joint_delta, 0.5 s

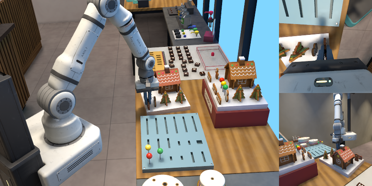R joints 8 36 118 -1 26 -56, 515 -65 36, 0 -1 -100, -75 66 0, 7. Torso joints 506. Base. Camera -429 -853 874, 63 56 -54, 64 -77 -6

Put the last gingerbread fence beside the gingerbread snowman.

R500515499499486501493 B500500500
